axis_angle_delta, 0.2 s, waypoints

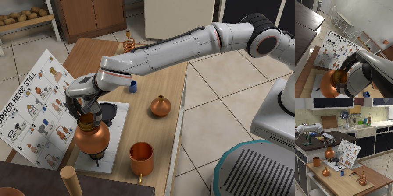R 626 580 1002, 3 0 -100, 100 0 3, 53, tips 21 28 177, 34 101 178, 9 102 178, -14 61 79, -31 59 72. Camera 59 1012 1788, 41 -56 -72, -82 -56 -3

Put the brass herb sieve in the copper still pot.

position: -0.1 -0.1 -0.6; rotation: 0.22 0.37 -0.90 0.1; gripper: 3.8; thumb: 0.1 1.3 -0.2; index: -0.1 -0.6 -0.1; middle: 0.0 -0.6 -0.2; ring: 0.0 0.0 0.0; little: 0.1 0.0 0.0
